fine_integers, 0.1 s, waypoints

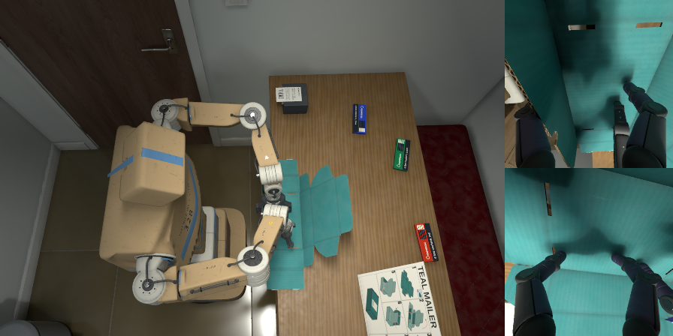R 453 -42 19, 23 4 -97, -13 99 1, 71, tips 0 -44 146, 0 44 146. L 394 49 23, 5 -14 -99, 100 1 5, 109, tips 0 63 146, 0 -63 146. Base. Camera 337 -390 1501, -2 39 -92, 100 -1 -3
45277,-4231,1872,-1879,29020,321,7111,0,-4389,14606,0,4382,14645,39380,4912,2261,21246,21287,-1007,10929,0,6255,14612,0,-6333,14632,0,0,0

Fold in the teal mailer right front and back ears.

45079,-4239,881,-1919,29073,278,8880,0,-4918,14677,0,5569,14727,38834,4937,224,21205,21266,-937,10794,0,6257,14613,0,-6204,14695,53,-34,2
